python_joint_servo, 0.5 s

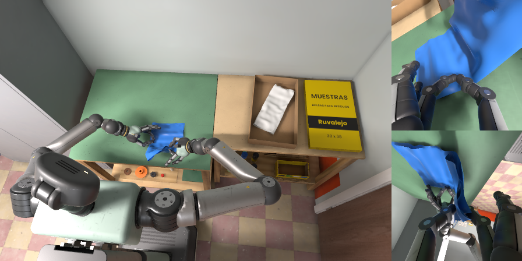R joints 63 76 -88 126 -33 5 -57, 424 -152 918, 19 71 -68, -95 -3 -30, 0, tips 0 -9 146, 23 77 145, 0 8 149, -23 87 141. L joints 41 33 -59 90 -55 1 93, 498 -18 818, 1 -77 -64, -87 31 -38, 0, tips 0 7 144, 23 -77 145, 0 -6 147, -23 -77 145. Torso joints 753. Base. Camera -48 -402 2150, 42 10 -90, 10 -99 -6
right.servo_j([1.094, 1.325, -1.532, 2.208, -0.568, 0.092, -0.993])
right.gripper.move(0.000)
right.move_thumb(0.000, -0.009, 0.146)
right.move_index(0.023, 0.077, 0.145)
right.move_middle(0.000, 0.008, 0.149)
right.move_ring(-0.023, 0.087, 0.141)
left.servo_j([0.708, 0.584, -1.032, 1.569, -0.963, 0.012, 1.626])
left.gripper.move(0.000)
left.move_thumb(0.000, 0.007, 0.144)
left.move_index(0.023, -0.077, 0.145)
left.move_middle(0.000, -0.006, 0.147)
left.move_ring(-0.023, -0.077, 0.145)
torso.move(0.753)
base.move(0.000, 0.000, 0.000)

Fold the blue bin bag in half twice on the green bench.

right.servo_j([1.249, 1.088, -1.461, 1.887, -0.905, 0.377, -0.767])
right.move_thumb(0.000, 0.005, 0.141)
right.move_middle(0.000, -0.012, 0.139)
right.move_ring(-0.023, 0.088, 0.141)
left.servo_j([0.708, 0.582, -1.033, 1.568, -0.962, 0.010, 1.625])
left.move_thumb(0.000, -0.001, 0.141)
left.move_index(0.023, -0.078, 0.145)
left.move_middle(0.000, 0.008, 0.140)
left.move_ring(-0.023, -0.078, 0.145)
